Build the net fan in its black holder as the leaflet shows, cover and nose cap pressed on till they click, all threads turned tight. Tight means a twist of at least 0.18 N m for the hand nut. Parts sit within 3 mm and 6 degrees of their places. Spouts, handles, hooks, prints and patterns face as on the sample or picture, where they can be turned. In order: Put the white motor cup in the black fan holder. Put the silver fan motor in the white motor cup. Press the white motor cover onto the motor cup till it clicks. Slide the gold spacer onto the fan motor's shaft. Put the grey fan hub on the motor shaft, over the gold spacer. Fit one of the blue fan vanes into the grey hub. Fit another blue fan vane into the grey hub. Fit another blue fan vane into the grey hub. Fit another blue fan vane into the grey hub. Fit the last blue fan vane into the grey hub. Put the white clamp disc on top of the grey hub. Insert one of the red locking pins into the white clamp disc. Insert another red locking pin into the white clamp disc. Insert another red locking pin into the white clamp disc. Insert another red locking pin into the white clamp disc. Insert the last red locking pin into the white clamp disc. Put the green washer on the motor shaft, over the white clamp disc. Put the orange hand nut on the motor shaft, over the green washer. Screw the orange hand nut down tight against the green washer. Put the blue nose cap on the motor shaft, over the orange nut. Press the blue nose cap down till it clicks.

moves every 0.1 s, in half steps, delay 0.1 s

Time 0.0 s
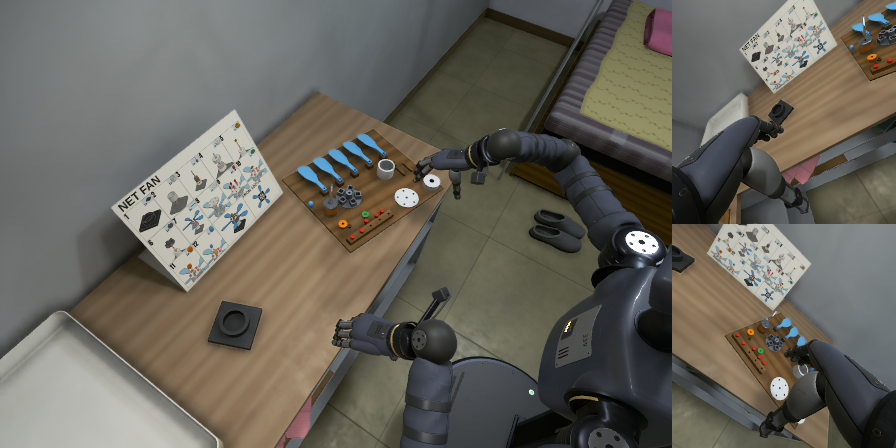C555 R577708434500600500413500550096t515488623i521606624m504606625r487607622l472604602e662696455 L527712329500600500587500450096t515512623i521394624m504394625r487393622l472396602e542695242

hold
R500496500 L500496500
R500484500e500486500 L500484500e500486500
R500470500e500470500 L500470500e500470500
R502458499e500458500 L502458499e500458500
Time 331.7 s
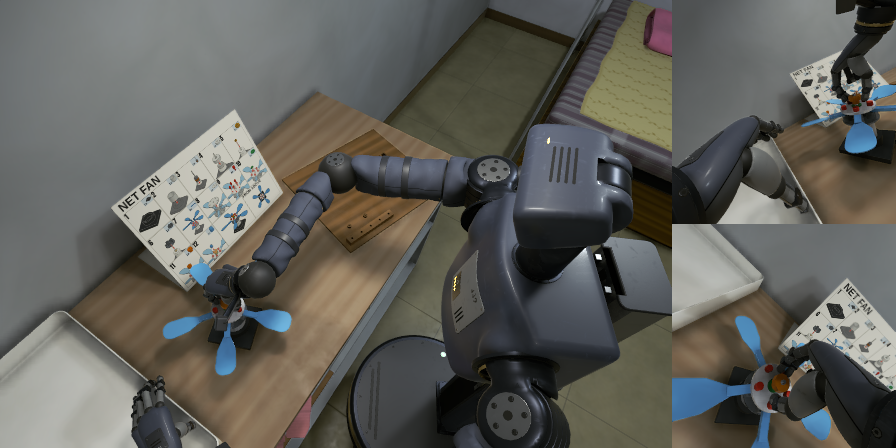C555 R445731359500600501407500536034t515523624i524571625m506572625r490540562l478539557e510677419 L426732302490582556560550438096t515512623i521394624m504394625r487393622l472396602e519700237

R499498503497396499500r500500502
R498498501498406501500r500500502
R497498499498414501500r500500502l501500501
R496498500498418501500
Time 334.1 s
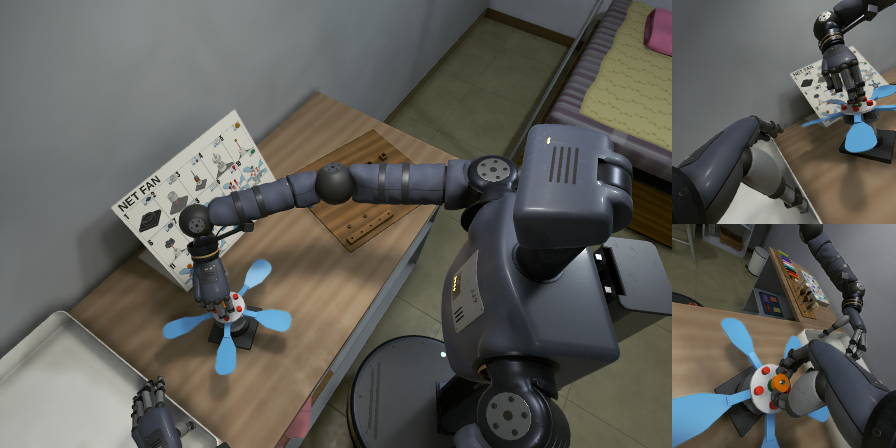C555 R445731359500600500527500404022t515529624i524566625m507566625r490540565l479539559e508677408 L426732302490582556560550438096t515512623i521394624m504394625r487393622l472396602e519700237

R500500500500504500500i498488497r500500497e501494506
R500504500500512500500i499488496r500500497l501501498
R500506500500536500500t502522492r500500497l500500498
R501508502500564500500r500500497l500500498
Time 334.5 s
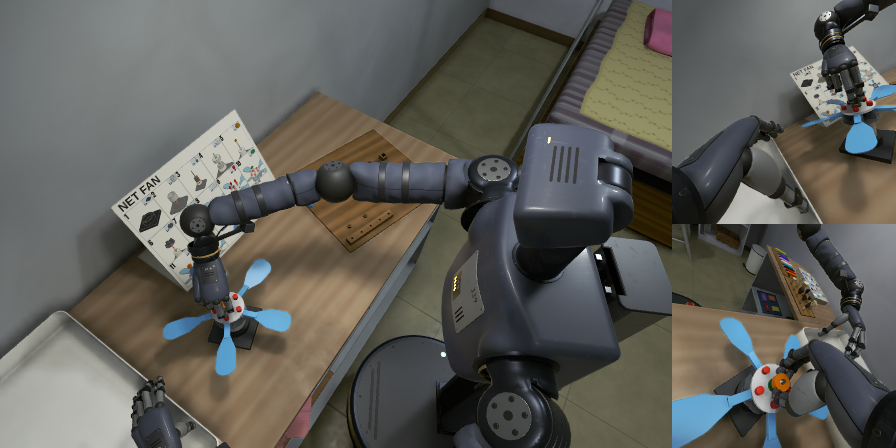C555 R445731359500600500525500403020t515530624i523565625m506566625r490540562l479539556e508676409 L426732302490582556560550438096t515512623i521394624m504394625r488393622l472396602e519700237

R502508504500582500500
R503508501498584501500t504522492r500501498l500501498e531498583
R502508499498582501500
R502508499500580500500
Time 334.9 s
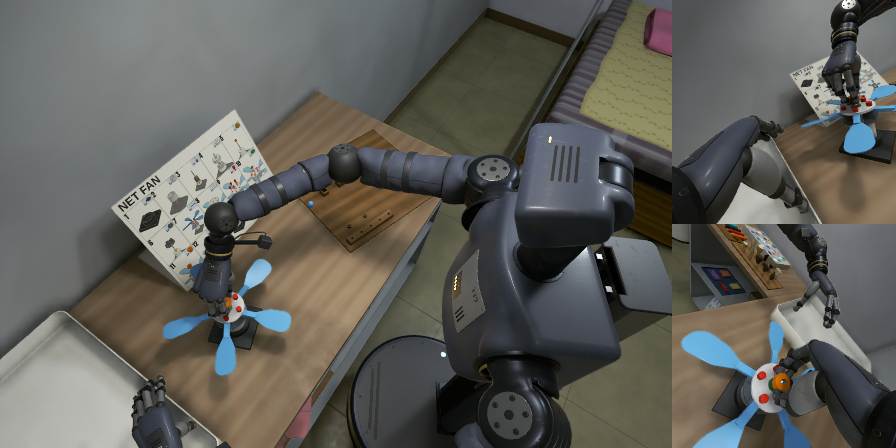C555 R445731359500600500471500404020t514531624i525565625m506566625r491540558l479540553e514678427 L427732302490582556560550437096t515512623i521394624m504394625r487393622l472396602e519700237

R502508499500578500500r499501499l500501499e513490529
R500506500500576500500
R500508500500576500500
R500508500500582500500t505522493r500501499l500501499
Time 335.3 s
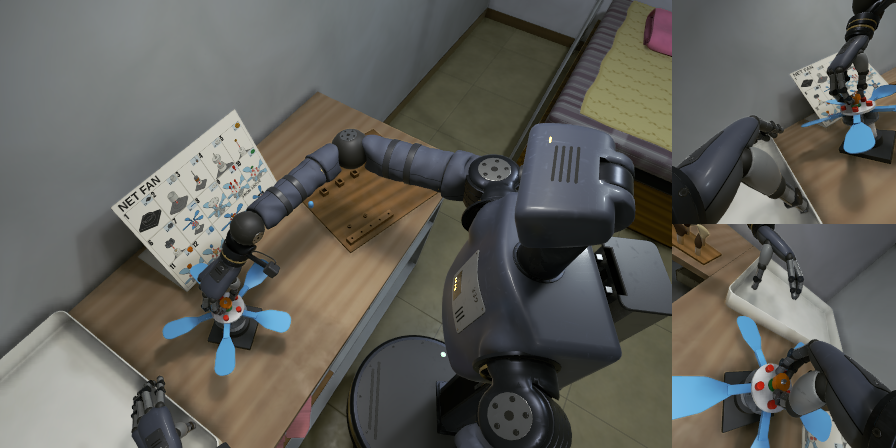C555 R445731359500600500429500429020t514530624i524565625m506566625r490541557l479541552e517675434 L427732302490582556560550438096t515512623i521394624m504394625r487393622l472396602e519700237

R499506498500588500500
R499508498500596500500
R497508499502606499500e473514433
R497506499502614499500e469514412
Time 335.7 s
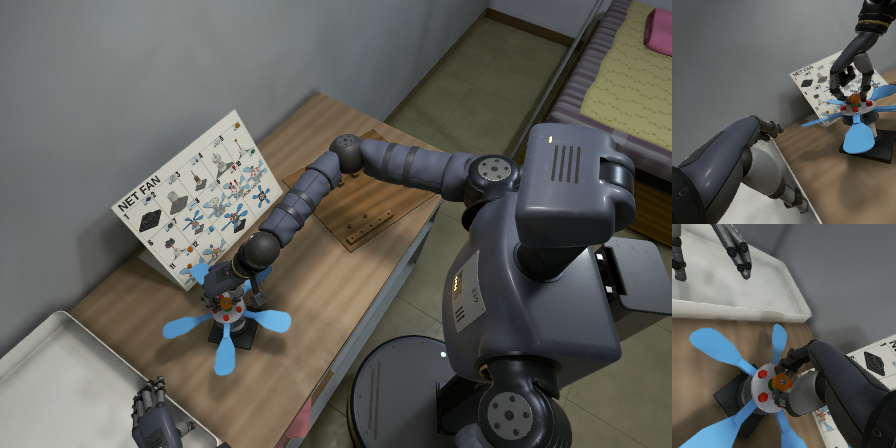C555 R445731359500600499400500491020t514530624i524565625m506565625r490542556l478542551e514677429 L427732302490582556560550438096t515512623i521394624m504394625r487393622l472396602e519700237

R497506499502616499500
R497506499502616499500e475512389
R498506501502616499500
R500506500502612499500e487494382
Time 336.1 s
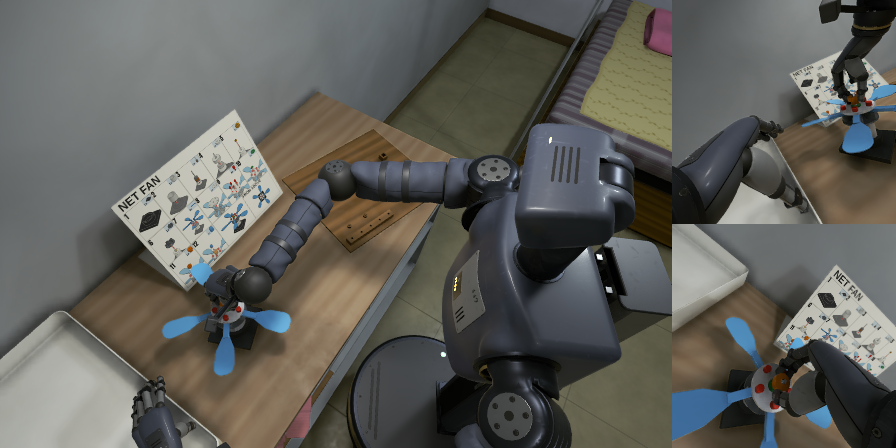C555 R445731358500600499426501567020t514530624i524564625m506565625r490542556l478542551e508679409 L427732302490582556560550438096t515512623i521394624m504394625r488393622l472396602e519700237

R502508499502600499500t505523492i497489497e492474391
R501506502502588499500e496470395
R501506502502558499500
R501506502502524499500
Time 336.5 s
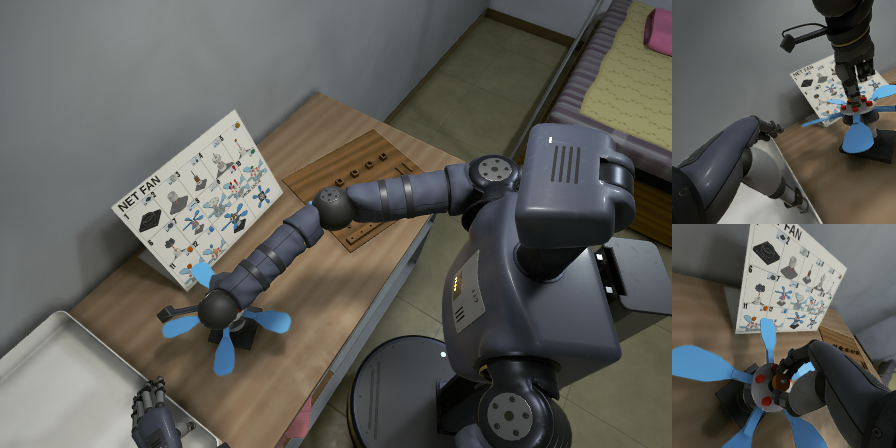C555 R445731358500600500489500599020t515530624i523565625m506565625r490542556l478542551e506675387 L427732302490582556560550438096t515512623i521394624m504394625r487393622l472396602e519700237

hold
hold
R500500500t503518494i499491497m500492497
R500496500t501507498i500496499m500497499
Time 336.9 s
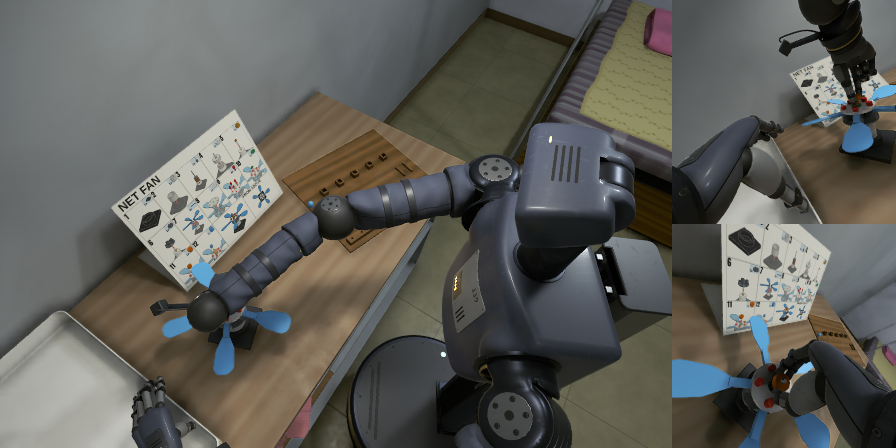C555 R445731359500600500500500600020t515530624i523565625m506565625r490542556l478542551e507675383 L427732302490582556560550438096t515512623i521394624m504394625r487393622l472396602e519700237

R500498500500492500500t500499500i500501500m500501500
R499498503500476500500t500498500i500502500m500502500
R501498502500446500500t500497500i499503500m500503500e493494567
R501498502500420500500t500497500i500504500m500504500
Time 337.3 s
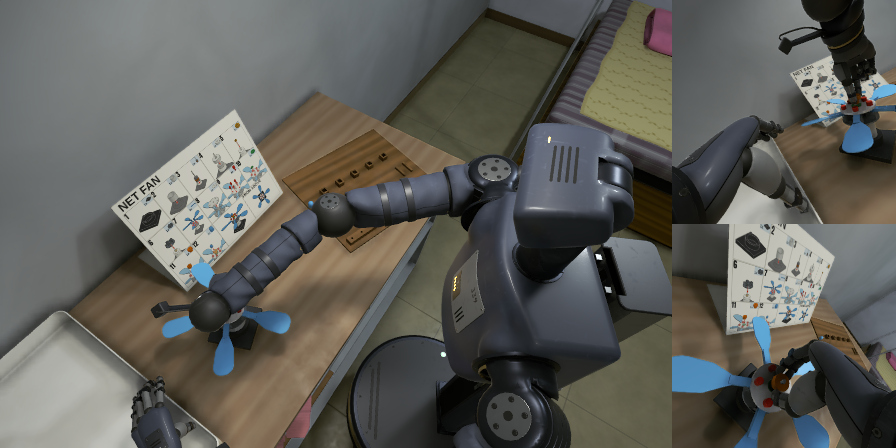C555 R444731358500600500492500600024t515528624i524567625m506567625r490542556l478542551e506675386 L426732302490582556560550438096t515512623i521394624m504394625r487393622l472396602e519700237

R501500502500404500500t500495500m500504500r500498503l500500502
R501500502500396500500m500502500r500498506l501498505
R503500501500394500500m501501500r500498506l501497504e515482605
R503498501497394499500r500500503l501498504
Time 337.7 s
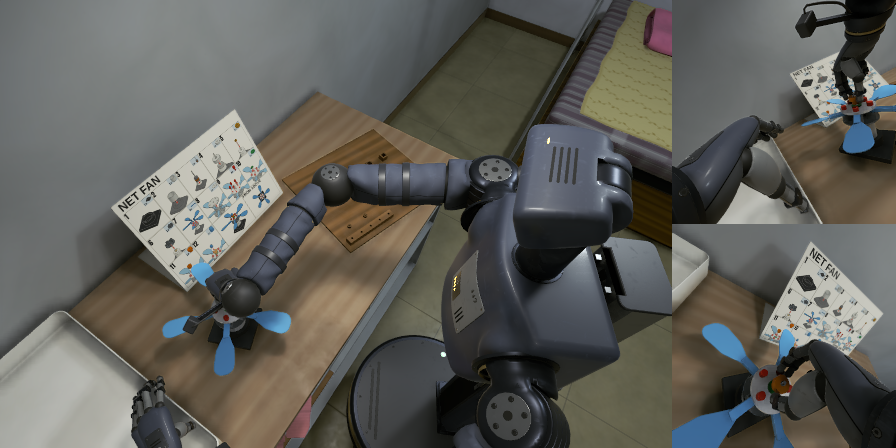C555 R444731359500600501432499574033t515523624i524571625m506571625r490541559l478541553e507673407 L426732302490582556560550438096t515512623i521394624m504394625r488393622l472396602e519700237

R503500501497394499500r500500502l500500503e525480593
R502500499498394501500r500500502l500500503
R500498500500400500500r500500502
R500498500500408500500r500500502e520484546
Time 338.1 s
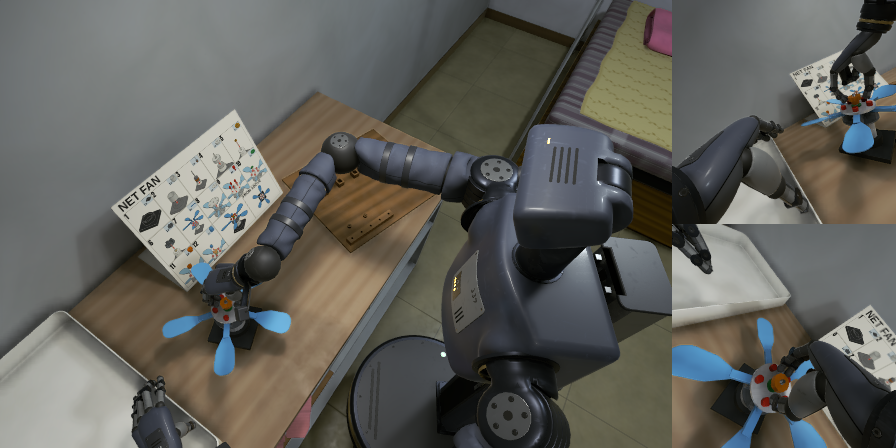C555 R445731359500600501400500505034t515522624i524571625m507572625r490540563l479540558e512669426 L426732302490582556560550438096t515512623i521394624m504394625r487393622l472396602e519700237

R498500501497416499500r500500502l500500501
R498500501497424499500
R498500501497430499500
R496498500498432501500
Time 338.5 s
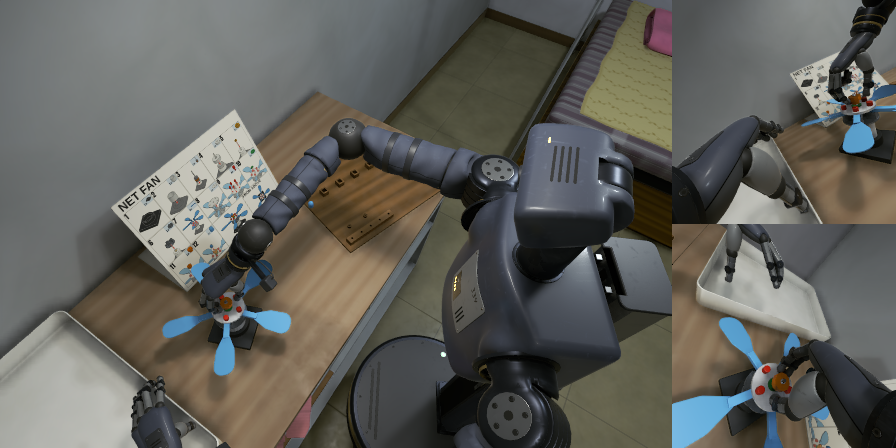C555 R445731359500600501413501450034t515522624i524571625m507572625r490540566l478539559e515667434 L426732302490582556560550438096t515512623i521394624m504394625r487393622l472396602e519700237

R496498502498430501500
R500498500500428500500
R499500498500424500500e490552456
R497500499500414500500e482554428
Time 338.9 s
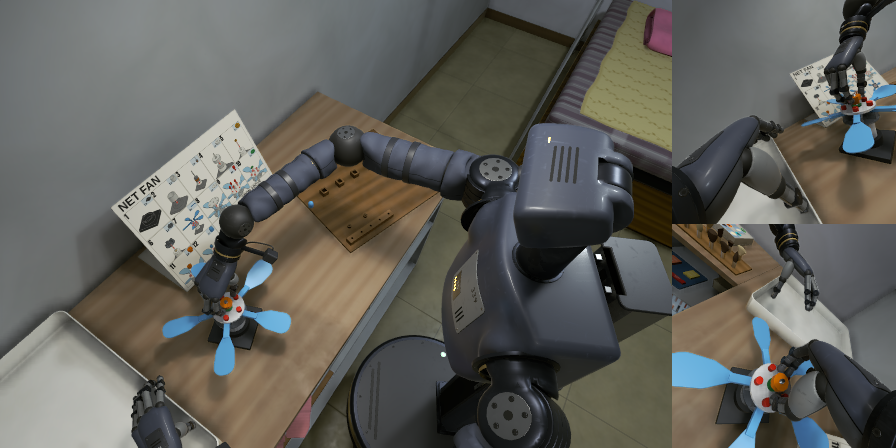C555 R445731359500600500454500411034t515522624i524571625m507572625r490540566l478539560e515672431 L426732302490582556560550438096t515512623i521394624m504394625r488393622l472396602e519700237

R501504502500412500500
R502502499500442500500
R500498500501478502500
R501498502
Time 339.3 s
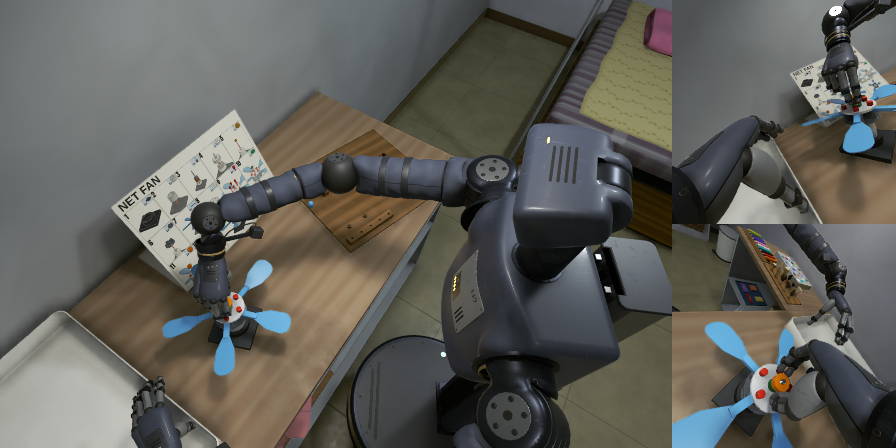C555 R445731359501600499506499400034t515522624i524571625m507572625r490540566l478539560e510679417 L426732302490582556560550438096t515512623i521394624m504394625r487393622l472396602e519700237

hold
Rt500503500i500496500m500496500
Rt500507500i500493500m500493500
Rt500506499i500497499m500497499r500500499l501500499
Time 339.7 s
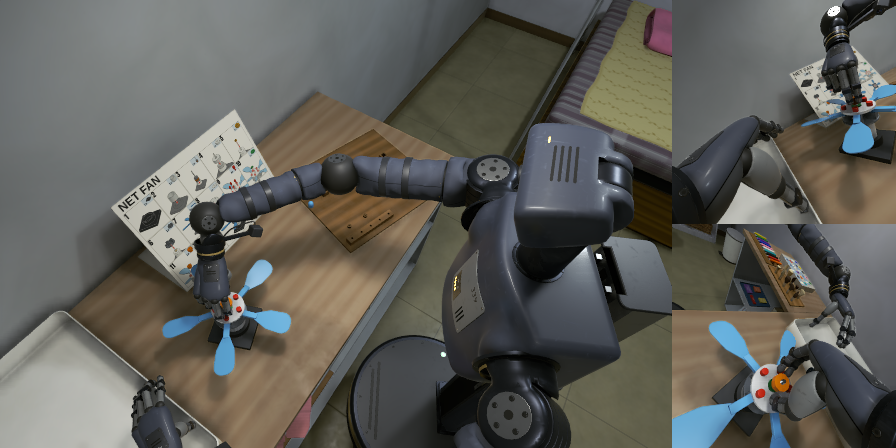C555 R445731359500600500508500400033t515523624i524570625m507571625r490540566l478539560e510679416 L426732302490582556560550437096t515512623i521394624m504394625r487393622l472396602e519700237

Rt500501500i500498500m500498500r500501500l501500500
Rt500502500i500498500m500498500
Rt501511497i499493499m499493498r500500498l500500498
Rt502521494i499489497m499490496r500500497
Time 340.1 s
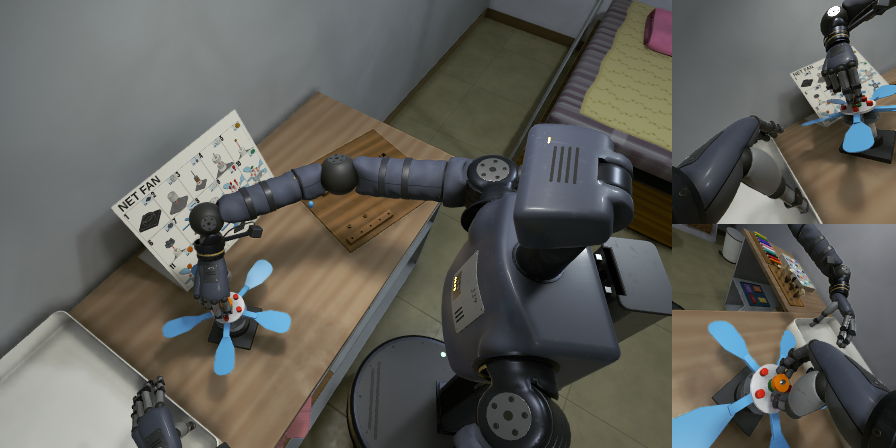C555 R445731359500600500508500400025t515527624i524566625m507567625r490541566l479539559e510679416 L426732302490582556560550438096t515512623i521394624m504394625r487393622l472396602e519700237

Rt502522493i498489497m499489496l500500497
Rt501522493i498488496m500489496r500500497l501500498
R500502500500506500500m500489496r500500497l501501498
R500504500500516500500r500500497l500500498
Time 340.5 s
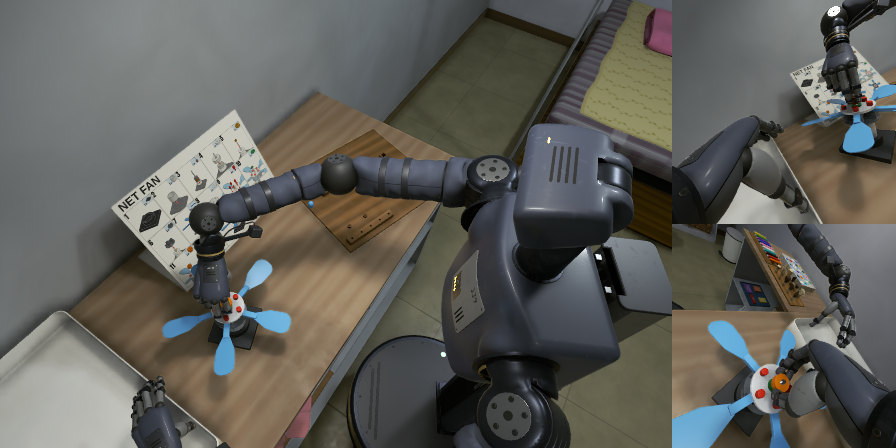C555 R445731359500600500508500400021t516529624i523565625m506565625r490540562l479540556e510679416 L426732302490582556560550438096t515512623i521394624m504394625r488393622l472396602e519700237

R501506502500546500500r500500497l500500498
R501508502500576500500
R501508502500586500500t503522493r500501497l500501498e532494573
R501508502498584501500e520482555
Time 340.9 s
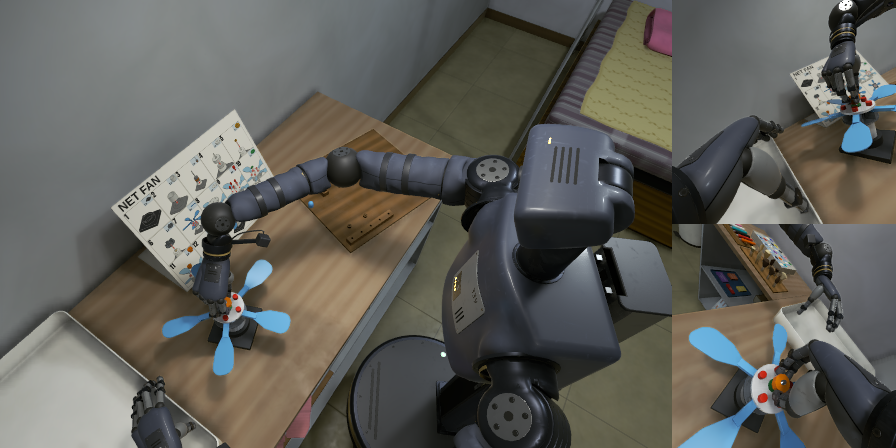C555 R445731359500600500476500403020t514529624i524564625m506565625r490540559l479540554e514680425 L426732302490582556560550438096t515512623i521394624m504394625r487393622l472396602e519700237

R500508500498580501500e515486537
R502508499499578498500t504522492r499501499l500501499e511496521
R502508499499578498500
R500508500500580500500
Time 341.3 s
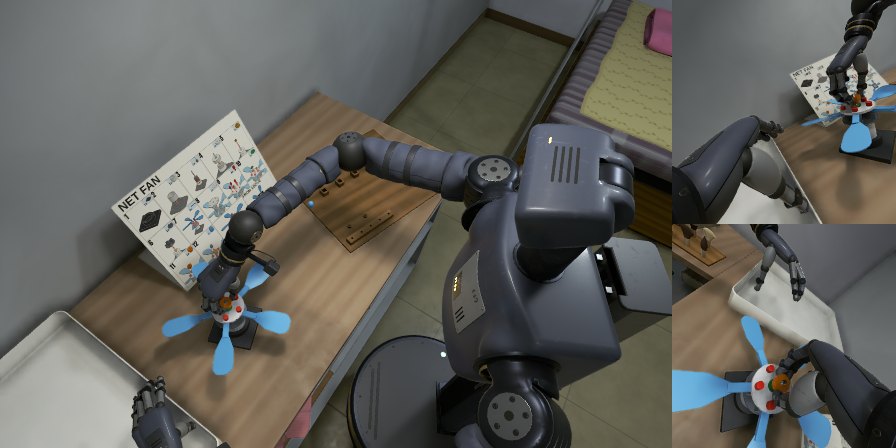C555 R445731359500600500427500432020t514529624i524564625m506565625r490541557l478541552e517677434 L427732302490582556560550438096t515512623i521394624m504394625r487393622l472396602e519700237

R500508500502588499500t504522493r500501499l500500499
R500508500502596499500
R499508498502604499500e476514438
R499508498500608500500e471512420
